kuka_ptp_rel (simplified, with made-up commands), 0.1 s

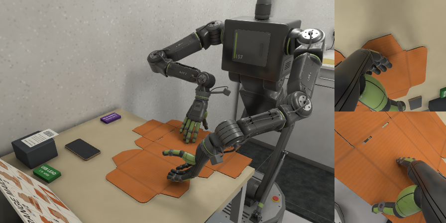R joints 65 34 -95 124 36 -83 84, 357 -62 814, -19 -3 -98, 96 18 -19, 96, tips 27 13 126, 24 133 108, 4 151 104, -16 135 106, -39 125 83. L joints 57 14 -42 47 75 -62 127, 688 52 879, 44 -88 -16, 7 -14 99, 73, tips 15 -3 124, 21 -91 125, 4 -91 125, -12 -91 122, -28 -93 108. Torso joints 416. Base. Camera 1175 509 1402, -65 -61 -44, -68 73 -2

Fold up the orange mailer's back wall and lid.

R: PTP_REL {A1 -0.07, A2 -0.56, A3 0.26, A4 -1.31, A5 2.38, A6 -0.09, A7 -0.94}
R: SET_index({index_x -0.5, index_y -1.3, index_z 0.6})
R: SET_ring({ring_x 1.0, ring_y 0.2, ring_z 0.8})
L: PTP_REL {A1 0.09, A2 -0.11, A3 0.02, A4 -0.34, A5 0.06, A6 0.01, A7 -0.19}
L: GRIP(73.0)
